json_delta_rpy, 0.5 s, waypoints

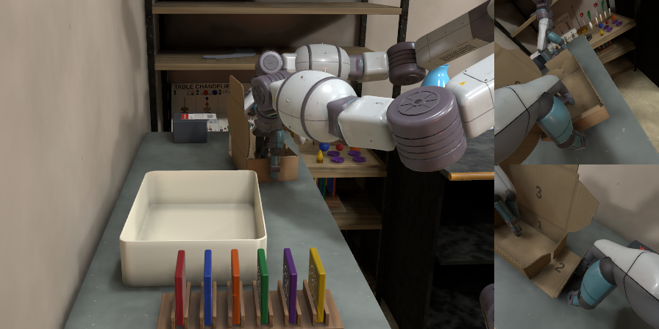R 793 -349 24, -21 14 -97, 86 50 -11, 26, tips 21 26 153, 22 90 155, 9 54 93. L 721 -76 27, -3 8 -100, -34 94 9, 51, tips 21 -12 153, 19 -112 154, 9 -55 93. Base. Camera 649 1313 504, 9 -94 -32, -100 -10 1

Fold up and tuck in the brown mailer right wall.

{"right": {"position": {"x": -6.1, "y": 8.7, "z": 3.6}, "rotation": {"roll": 8.2, "pitch": -13.9, "yaw": -1.0}, "grip": 0.23, "thumb": {"thumb_x": -0.1, "thumb_y": 0.0, "thumb_z": 0.0}, "index": {"index_x": -0.3, "index_y": 0.4, "index_z": 0.2}, "middle": {"middle_x": -0.1, "middle_y": 0.2, "middle_z": -0.4}}, "left": {"position": {"x": -0.1, "y": 0.0, "z": -8.0}, "rotation": {"roll": 1.2, "pitch": 0.6, "yaw": 0.0}, "grip": 0.40, "thumb": {"thumb_x": 0.1, "thumb_y": -1.0, "thumb_z": 0.0}, "index": {"index_x": 2.5, "index_y": 4.2, "index_z": 1.0}, "middle": {"middle_x": 0.0, "middle_y": 0.0, "middle_z": 0.1}}, "base": {"forward": 0.0, "left": -0.2, "turn_left": 0.0}}
